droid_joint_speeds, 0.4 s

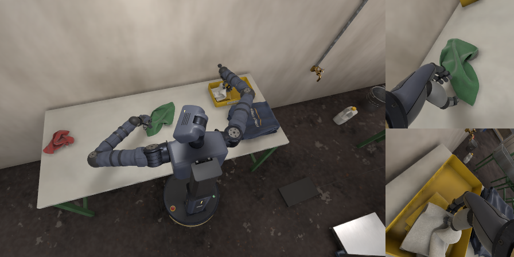R joints 93 43 -111 56 79 -84 104, 632 -451 886, -5 22 -97, 1 -97 -22, 7, tips 16 36 124, 21 58 125, 4 58 125, -13 52 122, -28 54 110. L joints 49 74 -63 127 62 -52 20, 441 238 874, -2 1 -100, -82 58 2, 49, tips 15 -15 124, 21 -79 125, 4 -79 125, -13 -79 122, -28 -81 109. Torso joints 662. Base. Camera -368 184 2170, 47 -18 -87, -28 -96 5

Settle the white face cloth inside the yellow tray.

[-0.11, 0.06, 0.05, -0.11, 0.02, 0.16, -0.07, 1.00, 0.000, 0.000, 0.000, 0.000, 0.000, 0.000, 0.000, 0.000, 0.000, 0.000, 0.000, 0.000, 0.000, 0.000, 0.000, 0.00, 0.00, 0.00, 0.00, 0.00, 0.00, 0.00, 0.49, 0.000, 0.000, 0.000, 0.000, 0.000, 0.000, 0.000, 0.000, 0.000, 0.000, 0.000, 0.000, 0.000, 0.000, 0.000, 0.000, 0.000, 0.000, 0.000]
